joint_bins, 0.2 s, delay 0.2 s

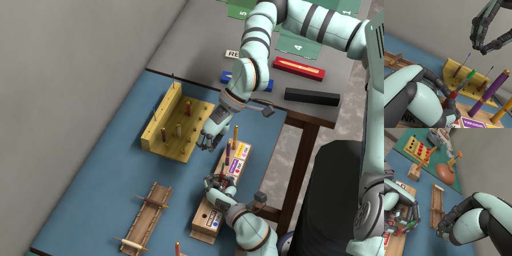R joints 95 42 -65 115 86 -77 67, 453 62 1009, 8 5 -100, 60 79 9, 0, tips 13 34 104, 17 43 105, 3 48 106. L joints 24 60 -43 132 1 -25 145, 424 75 916, 11 -97 -23, -99 -11 0, 0, tips 15 -30 90, 16 -47 91, 5 -38 54. Torso joints 205. Base. Camera 319 777 1999, 15 -60 -78, -97 -24 0

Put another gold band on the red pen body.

127 126 125 136 122 125 140 1 128 128 128 128 128 128 128 128 128 128 128 128 129 128 128 128 0 128 128 128 128 128 128 128 128 128 128 128 128 128
